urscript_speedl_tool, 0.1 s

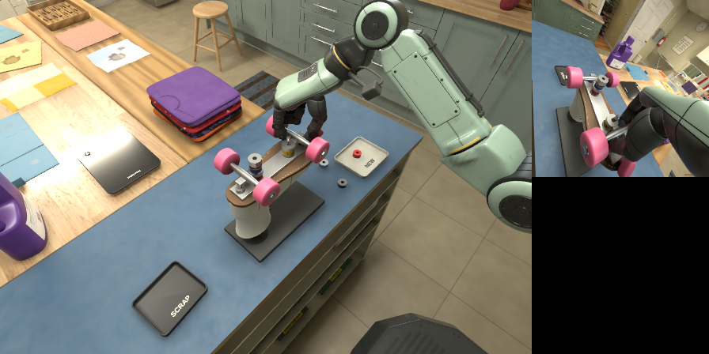R 50 469 506, 0 100 0, -99 0 11, 11, tips 19 34 148, 21 76 149, 8 52 85, -13 48 76. Camera 704, -2 76 64, 100 3 0

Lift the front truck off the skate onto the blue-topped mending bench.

speedl(in_tool([0.001, 0.000, -0.085, 0.00, 0.00, 0.00]), a=5)
rq_move(255)
set_thumb([0.000, 0.000, 0.000])
set_index([0.000, 0.000, 0.000])
set_middle([0.000, 0.004, -0.012])
set_ring([0.000, 0.000, 0.000])
